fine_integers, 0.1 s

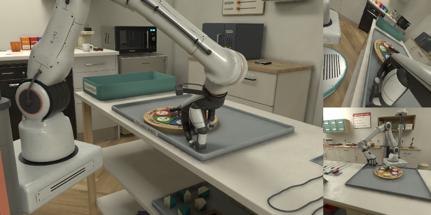R 272 -384 11, 0 0 -100, 74 68 0, 18, tips 24 38 155, 24 94 156, 9 61 105, -14 57 93, -30 56 84. Base. Camera -505 -677 366, 85 44 -28, 46 -89 1
27155,-38406,1073,-12623,-28713,-26,1848,2443,3809,15495,2429,9447,15598,916,6128,10538,-1365,5701,9333,-3042,5558,8420,0,0,0

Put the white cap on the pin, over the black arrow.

27183,-38513,551,-12625,-28727,-4,1876,2449,3818,15494,2442,9451,15588,915,6171,10493,-1368,5708,9352,-3013,5559,8421,-1,-4,0
